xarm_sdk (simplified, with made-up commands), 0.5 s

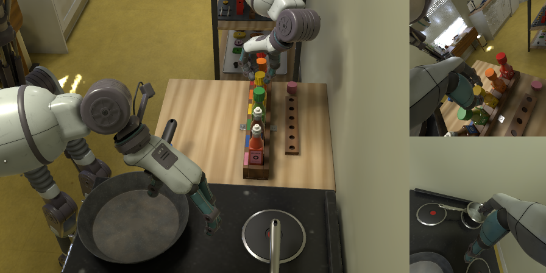R 805 -246 324, 0 0 -100, 100 0 0, 119, tips 21 -14 152, 30 130 154, 6 130 155. L 655 337 182, -1 0 -100, 100 -7 -1, 22, tips 20 -35 153, 34 -78 154, 8 -78 154. Base. Camera 1191 -673 1084, -42 56 -71, 83 55 -5
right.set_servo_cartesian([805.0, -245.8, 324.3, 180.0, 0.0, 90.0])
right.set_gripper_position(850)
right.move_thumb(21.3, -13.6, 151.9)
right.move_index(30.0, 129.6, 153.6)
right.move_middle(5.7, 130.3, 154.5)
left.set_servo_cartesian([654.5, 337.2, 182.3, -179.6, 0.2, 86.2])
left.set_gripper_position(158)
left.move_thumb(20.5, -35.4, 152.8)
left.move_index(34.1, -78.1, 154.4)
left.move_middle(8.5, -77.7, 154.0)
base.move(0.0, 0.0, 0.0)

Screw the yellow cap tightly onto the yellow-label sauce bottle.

right.set_servo_cartesian([805.0, -244.6, 324.5, 179.9, 0.0, 90.0])
right.move_index(30.0, 129.5, 153.6)
right.move_middle(5.7, 130.2, 154.5)
left.set_servo_cartesian([654.3, 338.0, 180.7, -179.3, 0.1, 83.9])
left.set_gripper_position(57)
left.move_thumb(21.4, -39.4, 151.8)
left.move_index(33.6, -75.1, 153.9)
left.move_middle(8.5, -75.7, 153.5)
base.move(0.1, 0.0, 0.0)
